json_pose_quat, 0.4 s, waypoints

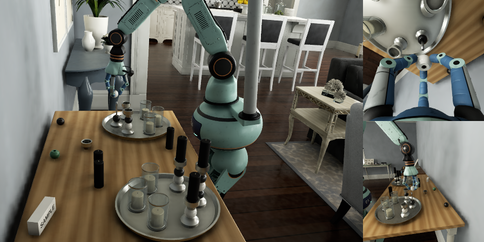R 436 -105 169, 5 -1 -100, 97 23 5, 30, tips 0 -23 145, 20 11 146, -20 12 146. Base. Camera 488 1328 650, -24 -89 -39, -97 22 9
{"arm": {"position": [0.436, -0.105, 0.169], "rotation": [0.023, 0.620, 0.784, 0.013], "gripper": 0.030, "thumb": [0.000, -0.023, 0.145], "index": [0.020, 0.011, 0.146], "middle": [-0.020, 0.012, 0.146]}, "base": [0.000, 0.000, 0.000]}

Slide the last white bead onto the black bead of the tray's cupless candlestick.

{"arm": {"position": [0.426, -0.095, 0.150], "rotation": [0.020, 0.620, 0.784, 0.016], "gripper": 0.015, "thumb": [0.000, -0.018, 0.143], "index": [0.013, 0.007, 0.143], "middle": [-0.013, 0.008, 0.143]}}
